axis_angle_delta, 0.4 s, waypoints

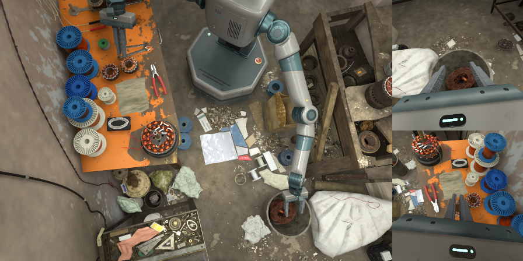R 571 -285 907, 51 20 -83, 34 -94 -2, 10. L 713 834 361, 54 50 -68, 68 -74 0, 77. Camera 892 283 1897, -19 -12 -97, -52 85 0

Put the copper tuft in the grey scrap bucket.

right position: 0.0 0.0 0.0; rotation: 0.99 -0.13 -0.06 0.1
left position: -1.3 -1.1 4.3; rotation: 0.69 -0.69 0.23 0.1
